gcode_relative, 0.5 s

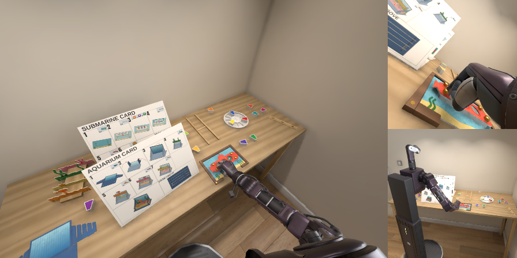R 475 -226 33, 53 27 -81, 78 24 58, 0, tips 18 37 67, 14 41 105, 5 37 63, -8 33 56, -19 32 50. Base. Camera 125 -18 725, 69 -14 -71, -21 -98 0

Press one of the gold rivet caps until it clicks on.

G91 G1 X-0.4 Y0.4 Z-9.8
M100 (index) 0.0 -0.7 -0.3
